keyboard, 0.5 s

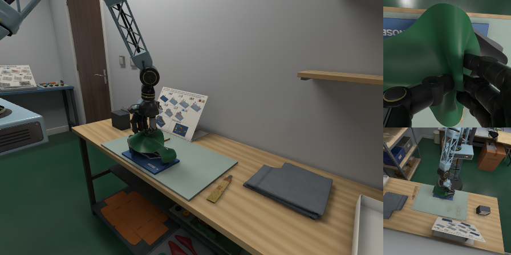R -204 373 874, -11 99 8, -76 -13 64, 0, tips 0 -2 169, 30 27 178, 0 21 176, -30 26 178. Base. Camera 514, 1 36 93, 100 -4 0

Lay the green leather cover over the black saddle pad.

> a5 r1 w2 i1 e3 j1
